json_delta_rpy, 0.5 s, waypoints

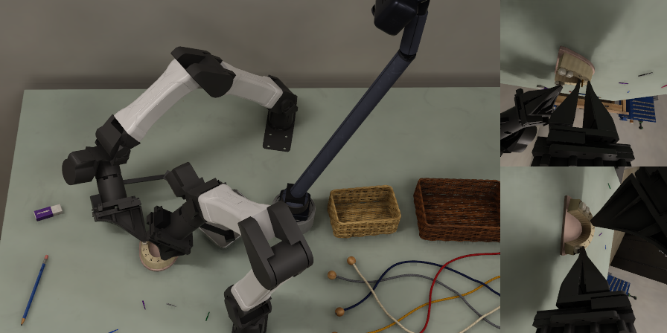R 319 132 861, -37 74 -56, -31 48 82, 0. L 261 169 860, 61 13 -78, -21 98 0, 12. Camera 25 1143 2385, 5 -63 -77, -99 -13 5

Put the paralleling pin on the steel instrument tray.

{"right": {"position": {"x": 0.2, "y": -0.1, "z": 0.0}}, "left": {"position": {"x": 1.2, "y": -2.4, "z": 1.8}, "rotation": {"roll": -0.7, "pitch": -0.4, "yaw": -0.3}, "grip": 0.09}}
